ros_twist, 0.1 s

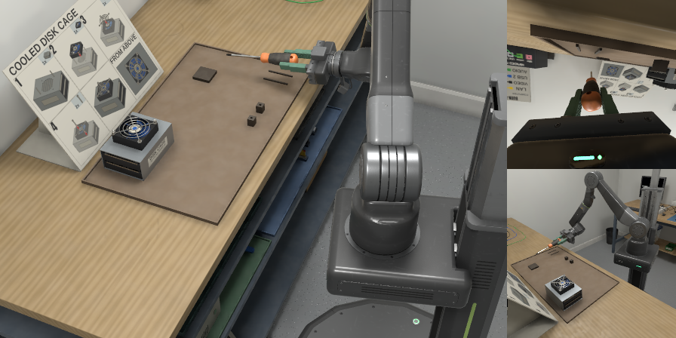R 331 -500 85, 97 -21 -14, 17 96 -23, 33. Base. Camera 131 1134 1317, 13 -70 -70, -99 -15 -3

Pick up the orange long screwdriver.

twist: {linear: {x: 0.075, y: 0.093, z: 0.190}, angular: {x: -1.42, y: 0.77, z: 0.77}}
gripper: {position: 0.000}
cmd_vel: {linear: {x: 0.000, y: 0.000}, angular: {z: 0.00}}
